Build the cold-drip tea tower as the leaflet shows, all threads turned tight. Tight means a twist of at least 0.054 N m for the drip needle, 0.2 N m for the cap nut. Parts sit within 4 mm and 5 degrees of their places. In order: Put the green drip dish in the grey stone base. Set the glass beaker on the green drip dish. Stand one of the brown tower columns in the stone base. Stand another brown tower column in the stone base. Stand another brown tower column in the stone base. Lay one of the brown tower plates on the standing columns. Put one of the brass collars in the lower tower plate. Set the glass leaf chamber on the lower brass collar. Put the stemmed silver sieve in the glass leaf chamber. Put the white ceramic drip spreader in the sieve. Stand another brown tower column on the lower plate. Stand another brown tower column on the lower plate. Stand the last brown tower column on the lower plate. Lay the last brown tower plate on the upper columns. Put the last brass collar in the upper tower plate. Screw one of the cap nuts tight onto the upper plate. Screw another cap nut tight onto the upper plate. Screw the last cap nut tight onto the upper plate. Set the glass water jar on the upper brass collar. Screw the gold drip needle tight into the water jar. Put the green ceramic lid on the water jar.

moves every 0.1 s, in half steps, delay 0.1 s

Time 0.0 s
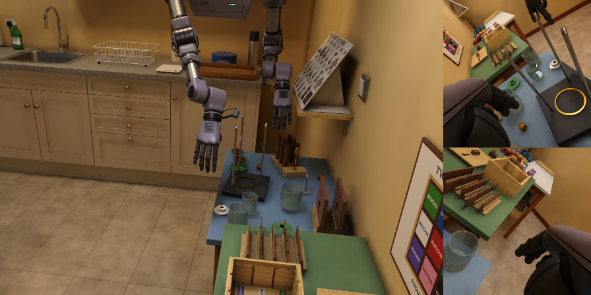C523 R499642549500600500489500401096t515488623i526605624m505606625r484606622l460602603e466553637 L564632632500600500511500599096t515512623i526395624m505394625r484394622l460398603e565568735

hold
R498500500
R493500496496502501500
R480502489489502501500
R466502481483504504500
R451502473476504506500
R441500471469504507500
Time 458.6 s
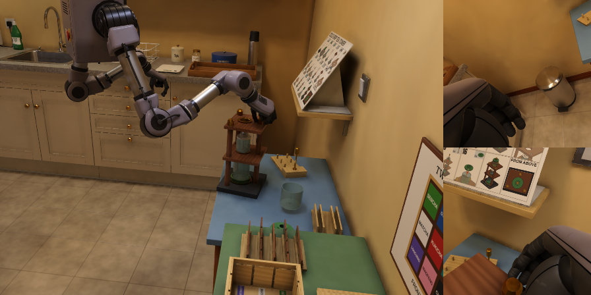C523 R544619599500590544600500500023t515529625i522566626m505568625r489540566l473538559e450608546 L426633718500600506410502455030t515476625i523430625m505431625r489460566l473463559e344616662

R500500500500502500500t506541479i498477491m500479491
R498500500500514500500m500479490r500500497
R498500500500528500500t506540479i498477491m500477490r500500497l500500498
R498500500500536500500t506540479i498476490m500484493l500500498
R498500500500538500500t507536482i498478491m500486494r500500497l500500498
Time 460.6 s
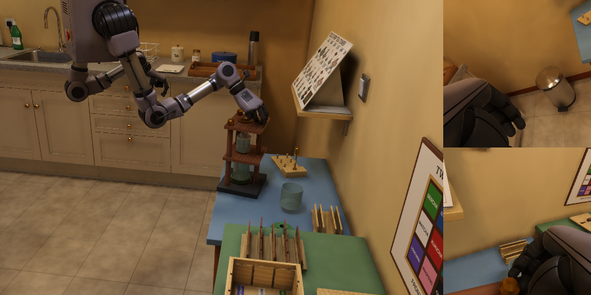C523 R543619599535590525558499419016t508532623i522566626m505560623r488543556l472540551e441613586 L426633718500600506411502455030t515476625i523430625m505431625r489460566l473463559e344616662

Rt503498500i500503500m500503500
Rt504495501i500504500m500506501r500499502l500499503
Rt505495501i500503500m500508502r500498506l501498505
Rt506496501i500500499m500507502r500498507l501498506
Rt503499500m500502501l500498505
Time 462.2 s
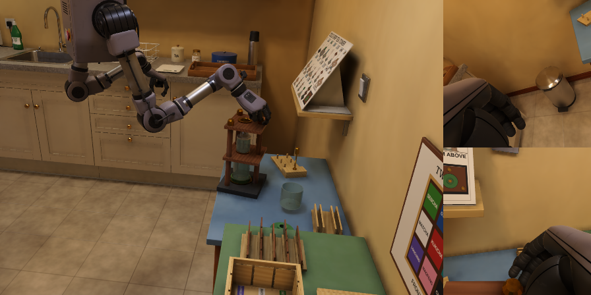C523 R543619599528590534578500437027t515525625i522568625m505566625r489540566l473538559e441615578 L426633718500600506410502455030t515476625i523430625m505431625r489460566l473463559e344616662

R502502499500464500500m500503501
R502502499502464500500m500504501
R502502499502464500500
R503502497500464500500m500504502
R502502499500464500500m500504502
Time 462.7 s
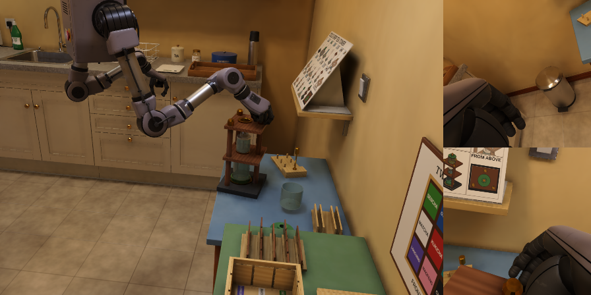C523 R544619599515590541594500466027t515525625i522568625m505567625r489540566l473538559e444614563 L426633718500600505410502455030t515476625i523430625m505431625r489460566l473463559e344616662

R502502499500464500500m500504502
R504502501501464502500m500505502
R504502499501466502500
R502502499502478500500
Rm500502501
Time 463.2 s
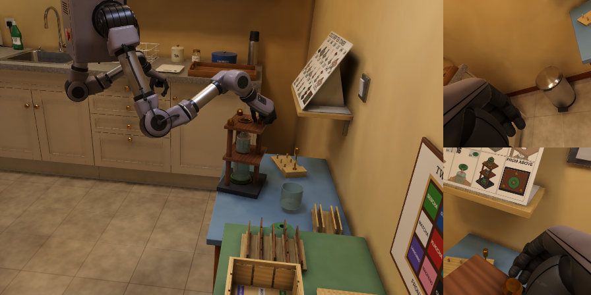C523 R544619599501590543600500498029t515525625i522568625m505571626r489540566l473538559e450609548 L426633718500600505410502455030t515476625i523430625m505431625r489460566l473463559e344616662

Rm500498499
Rt500503500i500498500m500495499
Rt500507500i499495500m500492499
Ri499495500
Rt500501500i499494500m500499499
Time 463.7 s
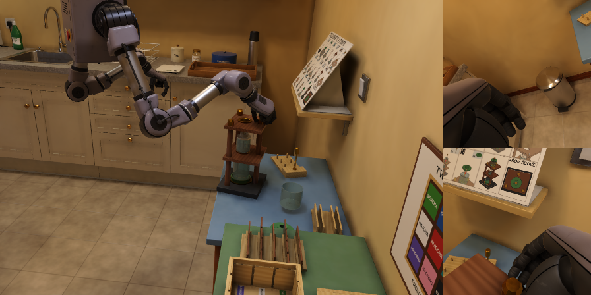C523 R544619599501590544600500499024t515528625i522566626m505568626r489540566l473538559e450608546 L426633718500600506410502455030t515476625i523430625m505431625r489460566l473463559e344616662

Rt501510497i500495498m500494497
Rt503527490i499488496m500486494r500501498l500500498
Rt505539482i499482492m500480491r500500497
Rt504533486i499484495m500482493r500500497l500500497
R500502500500502500500t505536483i499482493m500480491r500500497
R498502501500516502500t505540480i498481492m500478490r500500497l500500498
R498502501500530502500t506541479i498480492m500477490r500500497l500500498
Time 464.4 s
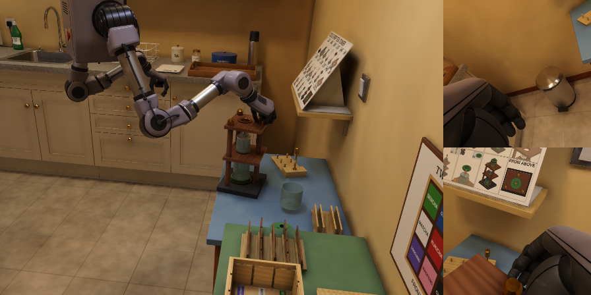C523 R544619599502590544600499498020t515530624i522564625m505567626r489540562l473538556e450609546 L426633718500600506411502455030t515476625i523430625m505431625r489460566l473463559e344616662

R496502499500536502500m500476489r500500497l500500498
R496502499500538502500r500501497l500501498
R496502499500536502500t511540480m500475488l500501498
R497502497500538502500
R497502497500540502500t513538481m500474487r500501499l500501498
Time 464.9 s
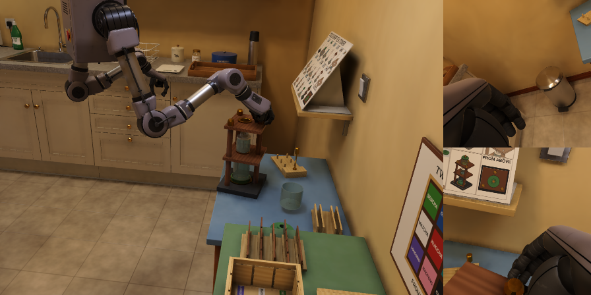C523 R544619600513590542596499472019t509532624i522563625m505569627r488541558l473538554e445613560 L426633718500600506411502455030t515476625i523430625m505431625r489460566l473463559e344616662

R497502497500540502500t514537482
R497502497500540502500t516536483i498482493r500501499
R497502497500540502500
R495502497500540502500t518536483i499483493r500501499l500501499
R494504499500540502500t519536483
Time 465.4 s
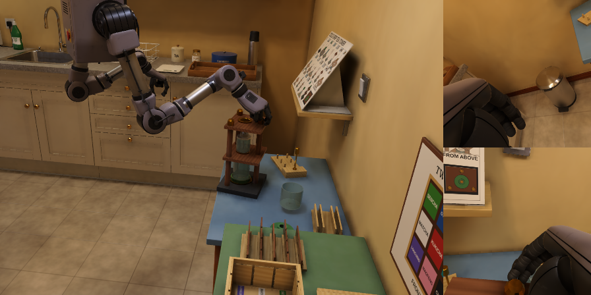C523 R544619600528590535580499440020t506532623i522562625m505571628r488542556l472539551e441615576 L426633718500600506411502455030t515476625i523430625m505431625r489460566l473463559e344616662

R496504499499542504500m500474488
R494504500501540504500t515529489i499488496m500479491
R494504499501528504500t507510498i500496499m500492498
R494504499t501500500i500501500m500498499
Rt502499500i500501500m500499499
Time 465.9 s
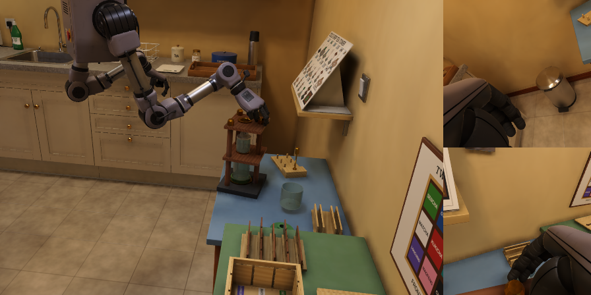C523 R544618600536589526560499420022t504531623i522562625m505575629r488543556l472540551e441614586 L426633718500600506411503455030t515476625i523430625m505431625r489460566l473463559e344616662

Rt502499500i500501500
R496504499500504502500t502499500i500501500m500499499
Rt502498500i500503500m500500499
Rt502497500i500504500m500501499
Rt501497500i500502500
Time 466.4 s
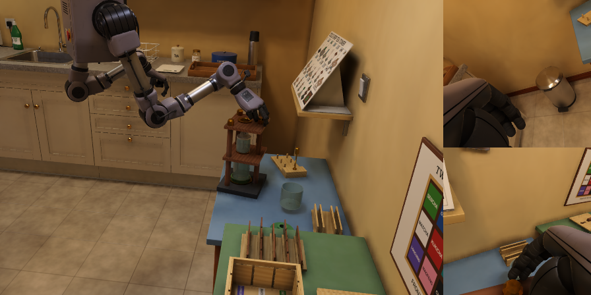C523 R543619599537590525558499418028t505528623i522565625m505577628r488543556l472540551e441613587 L426633718500600506410502455030t515476625i523430625m505431625r489460566l473463559e344616662

Rt500499500
Ri500499500
Rm500499500
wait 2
R500502500500488502500m500498500
R500504498500474502500
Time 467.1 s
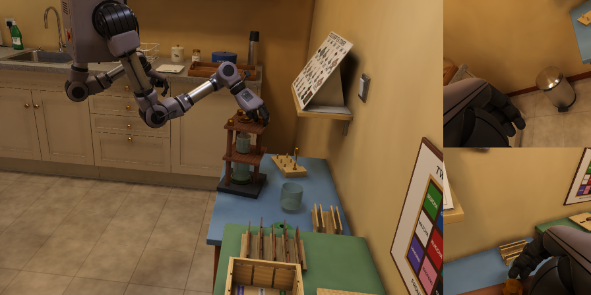C523 R543619599536590525558499419031t506526623i522567625m505578627r488543556l472540551e441613587 L426633718500600506410502455030t515476625i523430625m505431625r489460566l473463559e344616662

R500502498502470500500
R500502498502468500500
R502502500502468500500t509500501i500501500m500493498r500497510l501497509
R502502499500470500500t508501501i500499500
R500500500500482500500t507506499i500497499m500492497r500499507l500499506
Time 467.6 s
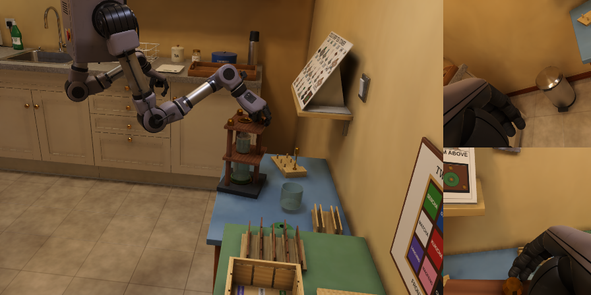C523 R543619599527590534578500438029t511526624i522567625m505574626r489540561l473538555e442615578 L426633718500600506410502455030t515476625i523430625m505431625r489460566l473463559e344616662

Rt503507499r500501500l500501499
Rt502508498i500496499m500494498r500500497
Rt501508498i500496499r500500497l500500498
R500500500t501509498i500495499m500492498r500500497l500500498
R500500500500502500500t501509498i500495499r500501499
R500500502500514500500t501511497i500494498m500491497
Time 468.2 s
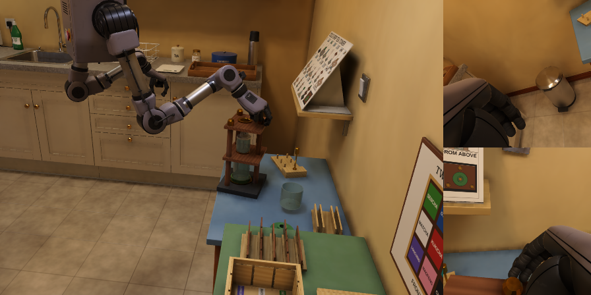C523 R543619599525590535582500442025t515529623i522565625m505573626r489540562l473538556e442615574 L426633718500600506410502455030t515476625i523430625m505431625r489460566l473463559e344616662

R497500503500530500500t501513497i500494499m500490497
R495500503500538500500t502514497i499493499
R496502501500538500500t504515496m500488496r500500499
R496502499500538500500t506515496i499493498m500486495
R494502500500538502500t507517495m500484495
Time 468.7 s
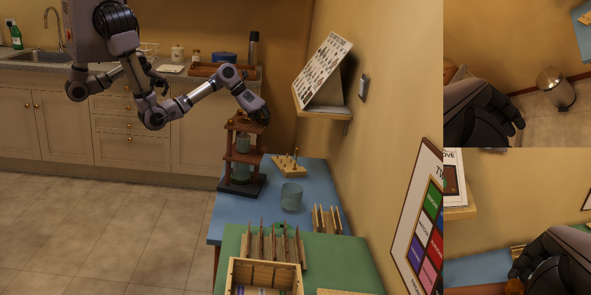C523 R544619600533590529566499425025t511529624i522563625m505575627r488541561l473538555e441614584 L426633718500600506411502455030t515476625i523430625m505431625r489460566l473463559e344616662

R492502498500540502500
R490504498500540502500t503519493i499493497m500484494l500501499
R488504499501540504500
R488506499501540504500t501519494i499493498m500482494r500500499
R488508499501542504500t502519493
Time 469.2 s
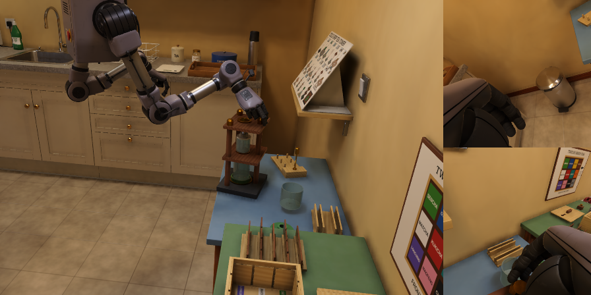C523 R545618600542589517538499408020t515533623i522559623m505577627r488541560l473539554e444611593 L427633718500600506411503455030t515476625i523430625m505431625r489460566l473463559e344616662

R488508499501540504500
R485510500501540504500t501517493i500497499m500481494
R485512502501538504500m500483494l500500499
R486514505501524504500t498504499i500501500m500488496r500500501l500500501
Rt498490504i501507502m500495499r500499504l500499504
